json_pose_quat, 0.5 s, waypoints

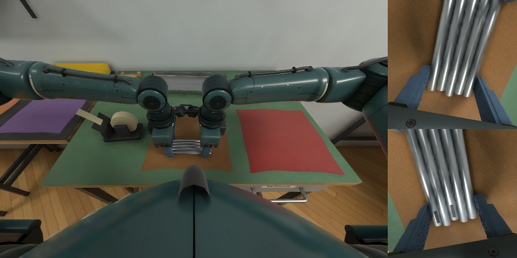R 362 -35 837, 0 7 -100, 100 0 0, 59. L 364 75 835, 1 -7 -100, -100 1 -1, 59. Base. Head 0 50. Camera 106 0 1227, 64 0 -77, 0 -100 0
{"right": {"position": [0.362, -0.035, 0.837], "rotation": [0.022, -0.708, -0.706, -0.024], "gripper": 0.059}, "left": {"position": [0.364, 0.075, 0.835], "rotation": [0.022, 0.703, -0.710, 0.026], "gripper": 0.059}, "base": [0.000, 0.000, 0.000], "head": [0.001, 0.872]}

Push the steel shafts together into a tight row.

{"right": {"position": [0.361, -0.035, 0.835], "rotation": [0.023, -0.707, -0.707, -0.022], "gripper": 0.053}, "left": {"position": [0.365, 0.075, 0.835], "rotation": [0.023, 0.707, -0.706, 0.026], "gripper": 0.053}, "head": [0.003, 0.872]}
